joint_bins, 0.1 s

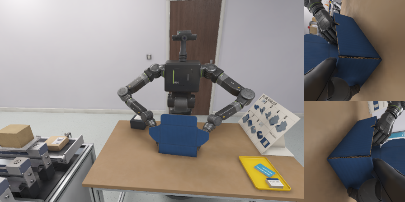R joints 48 48 -78 100 52 -24 -43, 481 -129 23, 60 0 -80, 4 100 3, 11, tips 17 40 124, 21 70 124, 4 62 124, -12 65 121, -28 84 110. L joints 55 47 -88 99 47 -20 -32, 485 117 24, 60 0 -80, -4 100 -4, 5, tips 15 -45 123, 21 -64 124, 4 -66 124, -13 -67 121, -27 -67 110. Torso joints 350. Base. Camera 1406 0 727, -91 -17 -37, -17 98 -3

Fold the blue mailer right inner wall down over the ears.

130 128 129 130 130 124 129 91 128 118 129 128 131 128 128 132 128 128 131 128 128 127 127 129 129 128 129 130 128 127 15 128 131 129 128 127 128 128 127 128 128 127 128 128 127 128 128 128 128 128
